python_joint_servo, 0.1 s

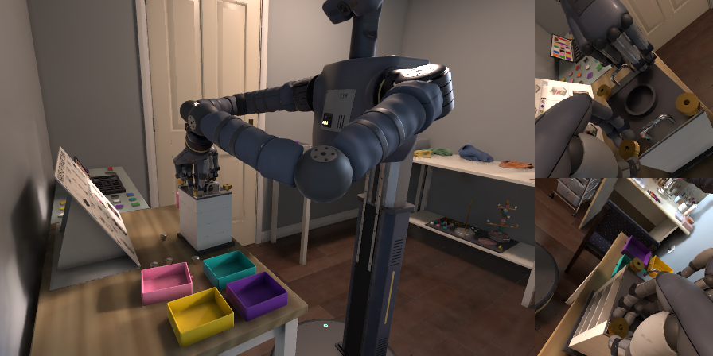R joints 71 65 -79 109 113 -67 -62, 428 -219 192, 0 -1 -100, -14 99 -1, 18, tips 15 30 124, 23 64 125, 7 63 125, -10 40 59, -21 40 53. L joints 63 15 -67 91 73 -69 -15, 493 -86 191, 0 1 -100, -13 99 1, 18, tips 15 -30 124, 23 -64 125, 6 -62 125, -10 -40 60, -21 -40 54. Torso joints 757. Base. Camera 649 680 437, -41 -87 -26, -91 42 3
right.servo_j([1.235, 1.138, -1.374, 1.899, 1.966, -1.174, -1.090])
right.gripper.move(0.018)
right.move_thumb(0.015, 0.030, 0.124)
right.move_index(0.023, 0.064, 0.125)
right.move_middle(0.007, 0.063, 0.125)
right.move_ring(-0.010, 0.040, 0.059)
right.move_little(-0.021, 0.040, 0.053)
left.servo_j([1.108, 0.258, -1.176, 1.593, 1.271, -1.203, -0.263])
left.gripper.move(0.018)
left.move_thumb(0.015, -0.030, 0.124)
left.move_index(0.023, -0.064, 0.125)
left.move_middle(0.006, -0.062, 0.125)
left.move_ring(-0.010, -0.040, 0.060)
left.move_little(-0.021, -0.040, 0.054)
torso.move(0.757)
base.move(0.000, 0.000, 0.000)

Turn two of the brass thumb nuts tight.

right.servo_j([1.214, 1.256, -1.391, 2.067, 1.742, -0.920, -0.598])
right.gripper.move(0.003)
right.move_thumb(0.017, 0.039, 0.122)
right.move_index(0.023, 0.060, 0.124)
right.move_middle(0.007, 0.060, 0.123)
right.move_ring(-0.010, 0.041, 0.057)
right.move_little(-0.021, 0.039, 0.053)
left.servo_j([1.155, 0.175, -1.169, 1.368, 1.557, -1.333, -0.812])
left.gripper.move(0.003)
left.move_thumb(0.014, -0.039, 0.121)
left.move_index(0.023, -0.060, 0.124)
left.move_middle(0.006, -0.060, 0.124)
left.move_ring(-0.010, -0.041, 0.058)
left.move_little(-0.021, -0.040, 0.053)
